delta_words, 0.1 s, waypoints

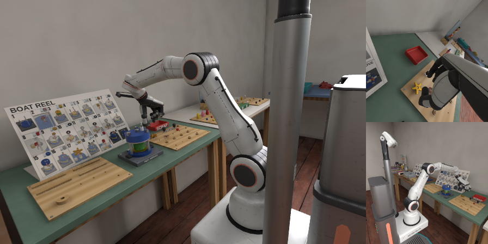R -206 345 1086, 3 100 3, 40 -3 92, 21, tips 24 37 155, 24 96 156, 9 62 105, -14 57 93, -30 56 84. Base. Camera 426, -2 30 95, 100 8 0

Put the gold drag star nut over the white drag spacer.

R left 2 down 35 away 4 tipaway 1 tipleft 1 close 1i500500500m500500500r500500499l500501499 B499500500
